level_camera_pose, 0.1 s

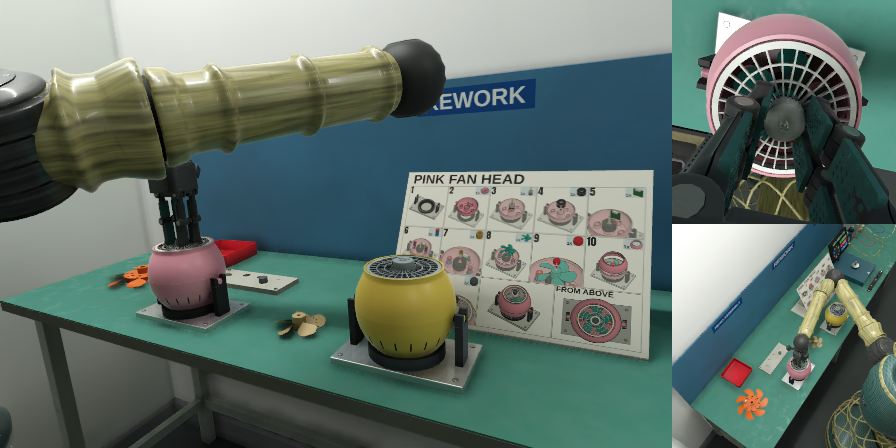R -333 193 878, 0 100 0, 85 0 -53, 28. Base. Camera 366, -1 21 98, 100 7 0
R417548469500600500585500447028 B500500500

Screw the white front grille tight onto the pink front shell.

R417548470500600500553500415016
